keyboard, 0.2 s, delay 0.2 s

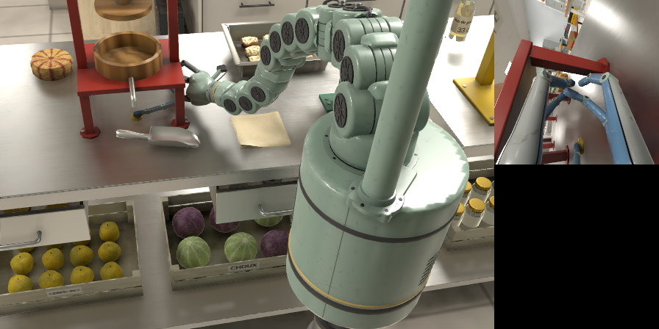R -196 955 1417, -77 24 59, -24 76 -61, 106, tips 0 -16 192, 15 -5 192, -11 -15 171, -84 116 167, -15 -5 192. Camera 1898, 3 67 74, 100 -5 0

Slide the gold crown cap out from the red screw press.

> d15 f1 w2 ring 0 1 -1
